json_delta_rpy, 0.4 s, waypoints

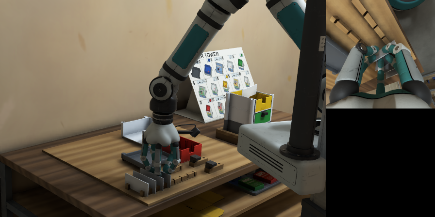R 353 351 853, 0 0 -100, -36 93 0, 25, tips 0 -21 147, 19 -7 146, 12 17 147, -12 17 147, -19 -7 147. Base. Camera -932 890 1447, 89 -37 -28, -37 -93 5

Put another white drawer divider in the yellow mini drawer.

{"arm": {"position": {"x": 0.1, "y": 0.2, "z": -0.1}, "grip": 0.11, "thumb": {"thumb_x": 0.0, "thumb_y": -0.6, "thumb_z": 0.0}, "index": {"index_x": -5.0, "index_y": 2.0, "index_z": 0.0}, "middle": {"middle_x": -3.0, "middle_y": -5.0, "middle_z": 0.0}, "ring": {"ring_x": 3.0, "ring_y": -5.0, "ring_z": 0.0}, "little": {"little_x": 5.0, "little_y": 2.0, "little_z": 0.0}}, "base": {"forward": -0.1, "left": -0.2, "turn_left": 0.0}}
